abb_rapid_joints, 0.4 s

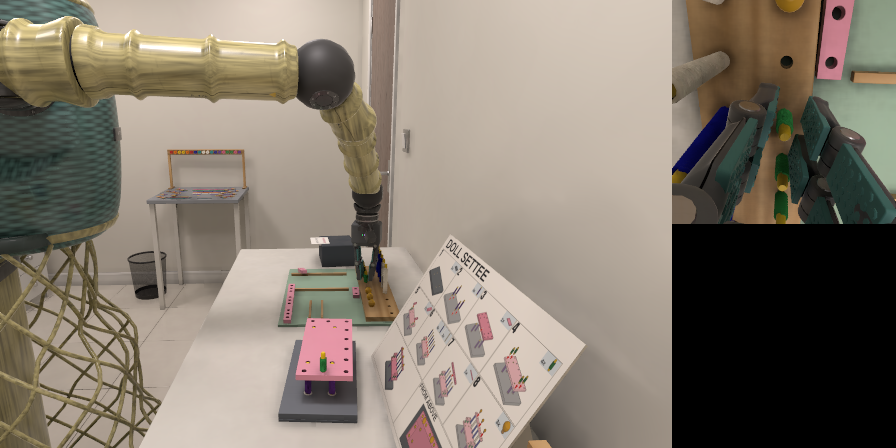R joints 92 8 52 77 -78 -54 2, 795 75 52, 0 0 -100, -89 46 0, 20. Torso joints 816. Base. Camera 412 -1042 493, 25 94 -25, 97 -25 0
MoveAbsJ [91.8,7.9,52.4,76.5,-77.9,-54.2,1.8], vmax, fine, tool0;
g_MoveTo 20.0;
Set_torso [816.0];
Set_base [0.0,0.0,0.0];

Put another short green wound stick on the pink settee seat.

MoveAbsJ [90.2,7.8,52.5,75.4,-78.9,-53.9,1.7], vmax, fine, tool0;
Set_torso [823.1];
